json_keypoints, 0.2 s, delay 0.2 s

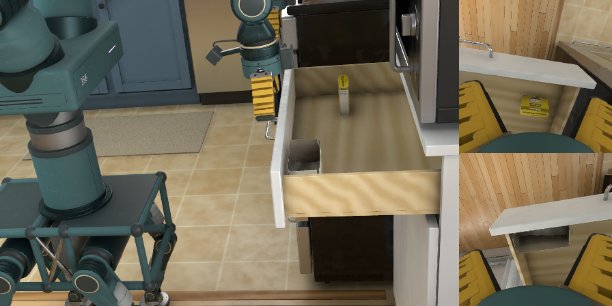R 609 -335 184, 6 0 -100, 0 100 0, 87. L 595 37 202, 0 0 -100, 0 100 0, 87. Camera 724 -1391 631, -16 88 -45, 99 13 -11
{"right": {"points": [601.7, -334.6, 304.2, 608.7, -388.6, 184.6, 608.7, -281.5, 184.2]}, "left": {"points": [595.4, 36.7, 322.5, 595.3, 90.1, 202.4, 595.3, -16.8, 202.5]}}

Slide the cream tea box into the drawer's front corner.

{"right": {"points": [574.7, -334.6, 316.0, 581.2, -388.5, 196.3, 581.1, -281.3, 196.1]}, "left": {"points": [595.2, 36.6, 322.5, 595.2, 90.1, 202.5, 595.2, -16.9, 202.5]}}
